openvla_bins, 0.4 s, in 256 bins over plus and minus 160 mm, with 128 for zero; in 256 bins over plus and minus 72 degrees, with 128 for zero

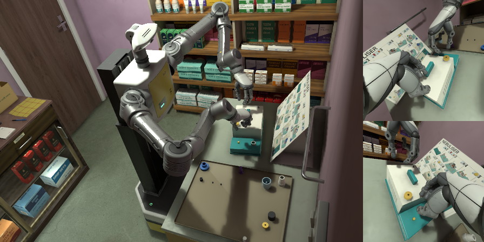R 294 24 1477, 15 64 76, 89 -42 18, 29, tips 15 28 134, 26 73 135, 7 73 135, -11 43 71. L 325 -111 1585, 4 84 53, -54 -43 72, 32, tips 15 -27 134, 26 -75 135, 7 -75 135, -11 -44 71. Base. Camera 1168, -18 -74 -65

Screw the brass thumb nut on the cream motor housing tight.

137 150 122 141 146 144 39 128 130 128 128 125 128 128 125 128 128 128 128 105 171 87 140 152 137 78 128 128 128 128 128 128 128 128 128 128 128 128 128 128 128
